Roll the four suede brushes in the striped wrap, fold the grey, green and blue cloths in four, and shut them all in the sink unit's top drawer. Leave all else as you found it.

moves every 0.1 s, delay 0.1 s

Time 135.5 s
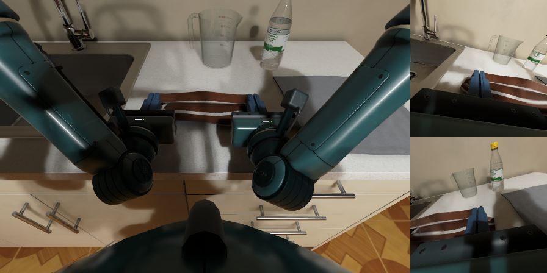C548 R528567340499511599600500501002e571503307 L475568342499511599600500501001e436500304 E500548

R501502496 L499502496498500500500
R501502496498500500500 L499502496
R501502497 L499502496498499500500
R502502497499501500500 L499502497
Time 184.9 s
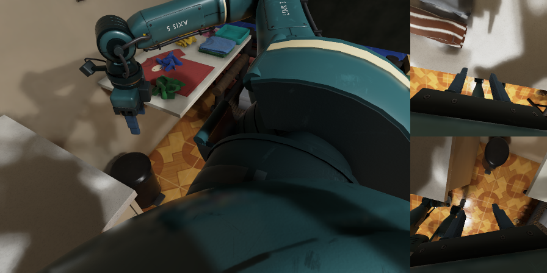C550 R459596343493600504498496600061e534528365 L395593235492600505548500588050e400539159 E438550

B506477498
B506476498
B506475498
B506473498
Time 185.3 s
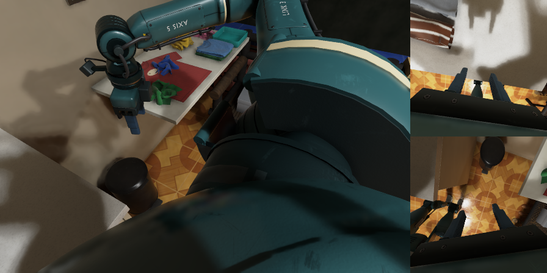C550 R459596343493600504498496600061e534528363 L395593235492600504548500588050e399539158 E438550

B507472498
B507470497
B507469497
B508467497
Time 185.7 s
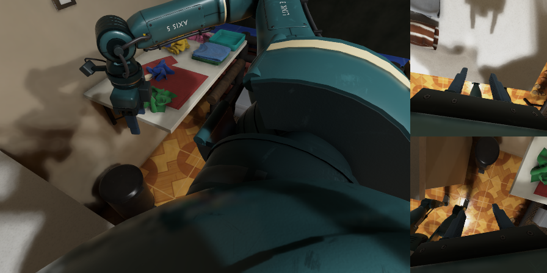C550 R459596343493600504498496600061e535528365 L395593235492600505548500588050e400539160 E438550

B508466498
B508466497
B509465497
B509463497
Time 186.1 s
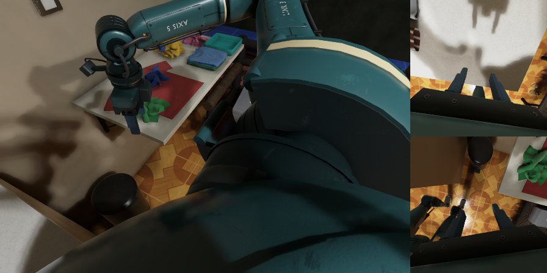C550 R459596343493600504498496600061e534528365 L395593235492600504548500588050e400539160 E438550

B509462497
B509462497
B509462497
B509461497
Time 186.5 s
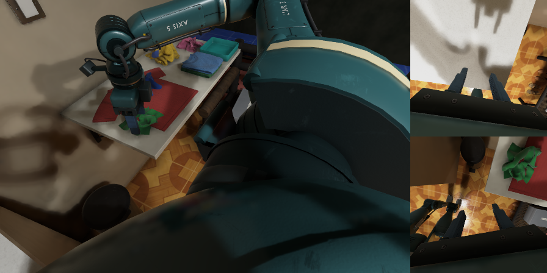C550 R459596343493600504498496600061e534528363 L395593235492600504548500588050e399539158 E438550

B510460497
B510460496
B510460496
B509460497
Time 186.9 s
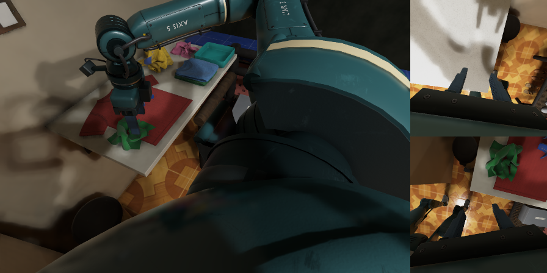C550 R459596343493600504498496600061e535528366 L395593235492600505548500588050e400539161 E438550

B509461497
B509461497
B510461497
B510461497
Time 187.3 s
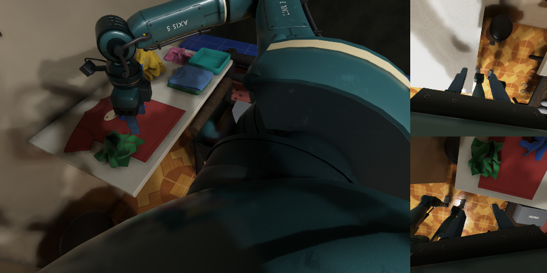C550 R459596343493600504498496600061e534528366 L395593235492600504548500588050e400539161 E438550

B509462497
B509462497
B509464497
B509464497
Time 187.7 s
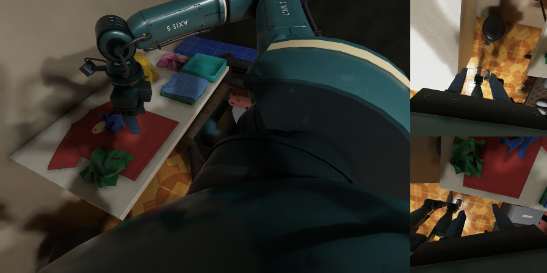C550 R459596343493600504498496600061e534528366 L395593235492600505548500588050e400539160 E438550

B508465497
B508465497
B508467497
B508468497
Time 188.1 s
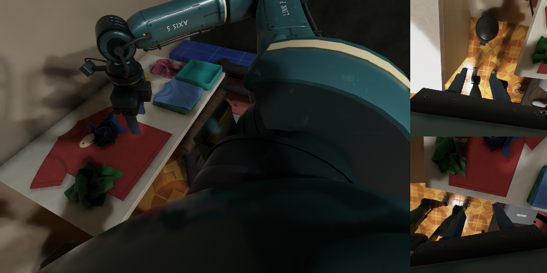C550 R459596343493600504498496600061e534528363 L395593235492600504548500588050e399539158 E438550

B507470497
B506472498
B506473498
B507474498
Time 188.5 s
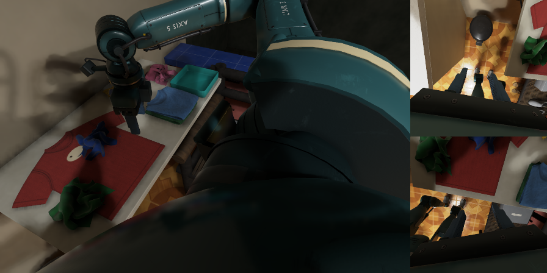C550 R459596343493600504498496600061e534528365 L395593235492600504548500588050e400539160 E438550

B506475498
B505477498
B505479498
B505481498
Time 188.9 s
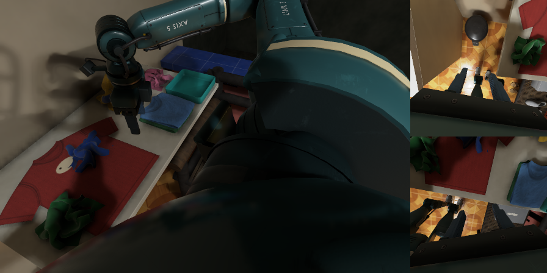C550 R459596343493600504498496600061e534528364 L395593235492600504548500588050e400539159 E438550

B504483499
B504485499
B503487499
B503489499
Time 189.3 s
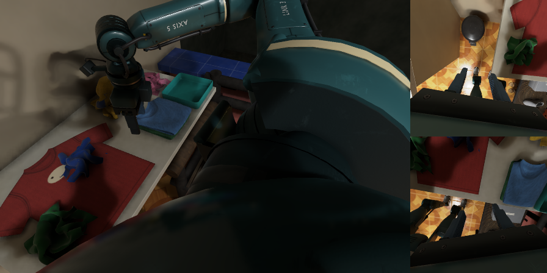C550 R459596343493600504498496600061e534528364 L395593235492600504548500588050e399539159 E438550

B502490499
B502492499
B501495500
B501497500
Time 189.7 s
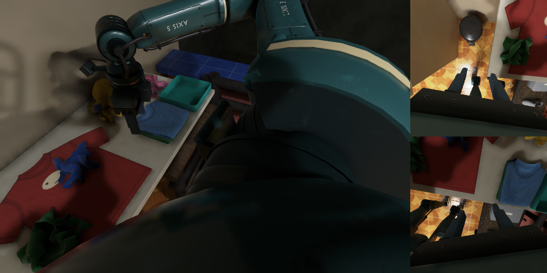C550 R459596343493600504498496600061e534528363 L395593235492600504548500588050e399539158 E438550

hold
hold
hold
E507500
